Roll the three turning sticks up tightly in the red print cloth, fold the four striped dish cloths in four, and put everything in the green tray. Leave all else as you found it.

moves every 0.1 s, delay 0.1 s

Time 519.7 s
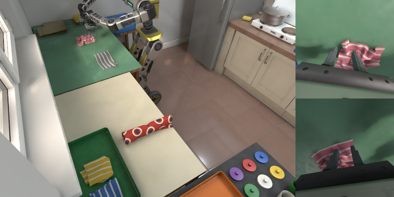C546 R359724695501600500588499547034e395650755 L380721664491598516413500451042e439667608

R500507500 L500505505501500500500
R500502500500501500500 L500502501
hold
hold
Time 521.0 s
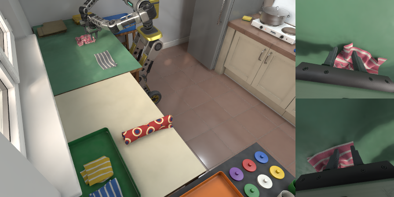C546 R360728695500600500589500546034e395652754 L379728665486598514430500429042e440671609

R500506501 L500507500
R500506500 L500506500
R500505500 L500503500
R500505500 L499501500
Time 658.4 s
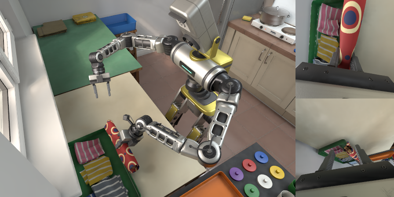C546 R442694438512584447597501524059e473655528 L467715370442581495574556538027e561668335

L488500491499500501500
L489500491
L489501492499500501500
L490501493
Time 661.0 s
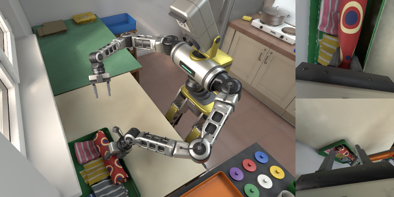C546 R442694438513584447597501524059e473655528 L455726361440580494573557537027e555672341

hold
L499500500500500500510
L499499499500500500506
L498498499
L498498498500500500505
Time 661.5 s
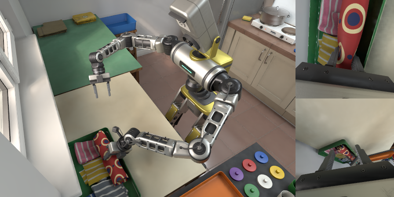C546 R442694438512584447597501524059e473655528 L454726361440580494573557537033e554672341

L498499499
L498498499500500500507
L497498499
L497497499500500500506
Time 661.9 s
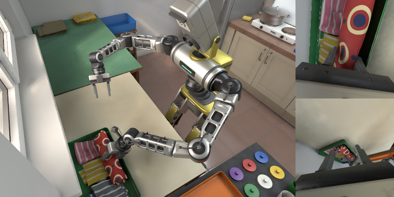C546 R442694438512584447597501524059e473655528 L453725361440580494573557537044e554671341

L499497499
L501496499
L503494500
L505492500
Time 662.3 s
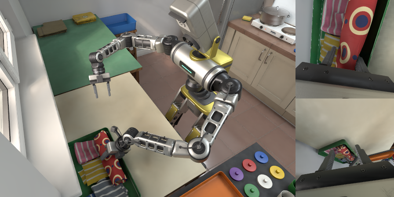C546 R442694438513584447597501524059e473655528 L453723360440580494573557537050e554671341

L507490500
L508489501
L509488501
L510487501500500500504
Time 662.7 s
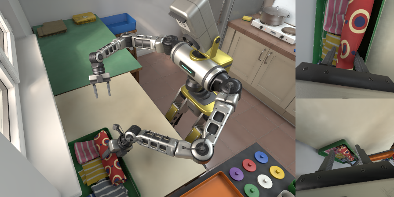C546 R442694438513584447597501524059e473655528 L457719361440580494573557537050e557669338

L510486501e507491492
L510485501500500500506
L511484501
L511483501499500499503
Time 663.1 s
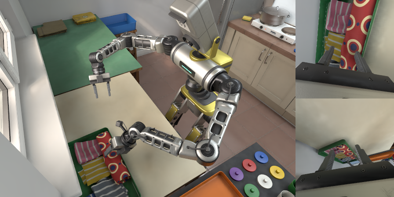C546 R442694438513584447597501524059e473655528 L461712361440580494573558537060e560666335

L510486499497500495500
L508487498494500490504
L510486497493500488500
L513483496493501488503
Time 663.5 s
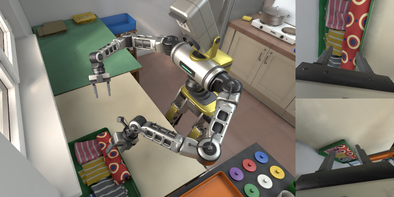C546 R442694438513584447597501524059e473655528 L465706360450585488579552533067e558661335

L512484496493501488500
L509488497493500489500
L505494499495500493500
L501498500498500497500
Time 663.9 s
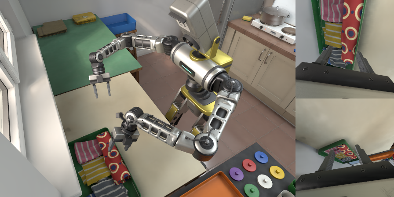C546 R442694438513584447597501524059e473655528 L469701359462590480586542528070e554655336

hold
hold
R502499500501504500508 L503498499498507498506e503493497
R504497500502508500516 L508494497495514496513
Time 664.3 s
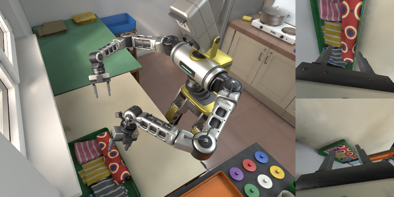C546 R442694438512584447598500522061e473655528 L470700359463591480588541524076e554654336

R507494500503510500500 L514490496494517496500
R509492500503510500507 L517487495494517496506
R511491501503510500500 L521484494494517496500
R511490501503510500507 L522483493493517496506
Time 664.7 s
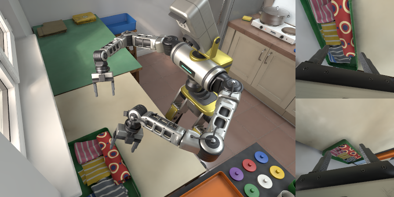C546 R446691438504586450600500507082e474653530 L477695356463591480593537497089e560650332

R512490501503510500500 L522484494493517495500
R512491501503509500505 L521486495494517495503
R511491502503509500500 L520488496494517496500
R511491502502509500503 L518489496493517496503
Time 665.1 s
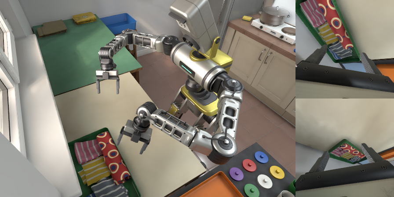C546 R451686438496588454600500493094e474651531 L486689354464591481591530470098e568646328

R511491503502508500500 L518489497493517496500
R511491503502508499504 L519489497494517496503
R512492503502508499500 L519490496494516496500e518489495
R512492503502508500505 L518491497493516496503e516490496
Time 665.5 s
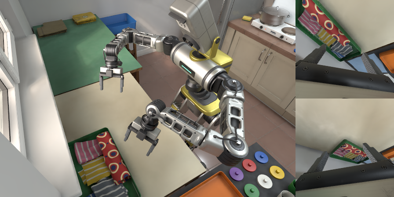C546 R456683439491590457598500480101e475649532 L494684353464591480581521446104e575643326

R510492503502508500500 L516492498493517496500
R509494503501508499503 L513493498494517496503
R506495502501508499500 L509494498494517496500
R504497501502508500500 L506497499494516496500
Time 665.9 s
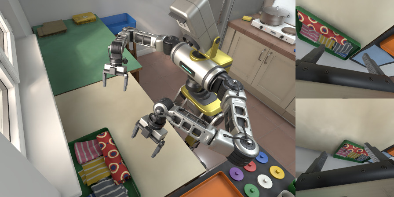C546 R459680441487591460595500468109e475648532 L499681352464591480566510425110e580641325

L503499500496510497500
R501500500
hold
hold
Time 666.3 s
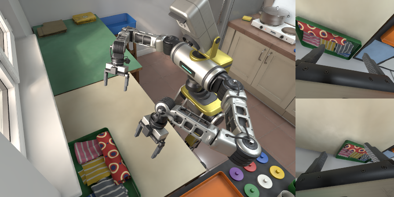C546 R460679441485591462594501465109e474648531 L500681352465591480559506420110e580641325

hold
R500500500500501500500
hold
hold
hold
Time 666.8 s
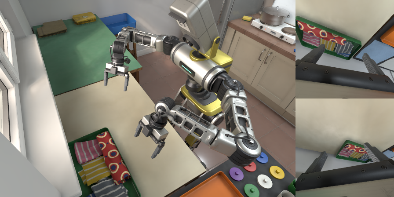C546 R460679441485591462593501464109e474648531 L500681352465591480559506420110e580641325

hold
hold
hold
hold
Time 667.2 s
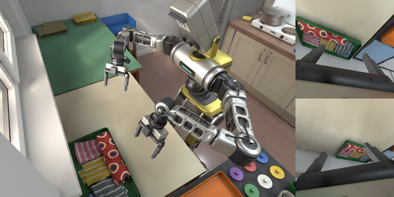C546 R460679441485591462593501464109e474648531 L500681352465591480559506420110e580641325

hold
hold
hold
hold
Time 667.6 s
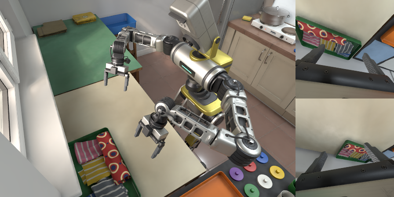C546 R460679441485591462593501464109e474648531 L500681352465591480559506420110e580641325

done
